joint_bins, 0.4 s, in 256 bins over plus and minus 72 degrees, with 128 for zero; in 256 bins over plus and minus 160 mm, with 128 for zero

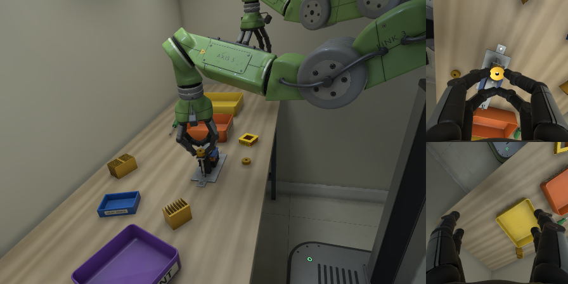R joints 36 -19 87 49 108 162 15, 408 -430 229, 0 0 -100, 55 84 0, 126, tips 18 -74 147, 18 74 147, -18 74 147, -18 -74 147. L joints -15 -21 67 56 47 -125 -100, 465 77 93, 2 -7 -100, 94 34 -1, 18, tips 18 17 146, 18 -17 146, -18 -6 141, -18 6 141. Torso joints 775. Base. Camera 212 621 435, 32 -81 -49, -95 -31 -11

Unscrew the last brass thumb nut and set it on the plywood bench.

128 128 128 128 128 128 128 255 128 128 128 128 128 128 128 128 128 128 128 128 128 124 138 118 117 138 211 7 128 128 128 128 128 128 128 128 128 128 128 128 128 128 128 128
